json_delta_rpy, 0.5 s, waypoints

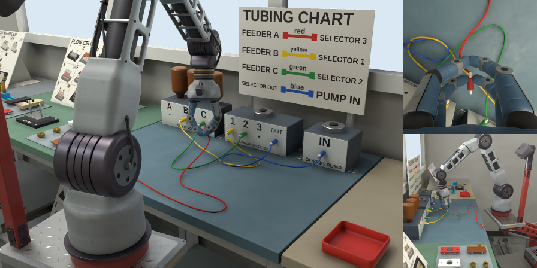R 749 27 85, -20 -8 -98, -36 93 0, 0, tips 18 -5 145, 18 4 145, -18 11 144, -18 -11 144. Base. Camera -270 -540 512, 82 46 -35, 48 -88 -3

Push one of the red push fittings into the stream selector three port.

{"arm": {"position": {"x": 43.0, "y": -99.0, "z": -21.1}, "rotation": {"roll": -0.1, "pitch": 0.3, "yaw": -27.6}, "thumb": {"thumb_x": 0.0, "thumb_y": 23.0, "thumb_z": -14.3}, "index": {"index_x": 0.0, "index_y": -33.4, "index_z": -24.4}, "middle": {"middle_x": 0.0, "middle_y": -32.8, "middle_z": -19.9}, "ring": {"ring_x": 0.0, "ring_y": 32.9, "ring_z": -20.3}}}
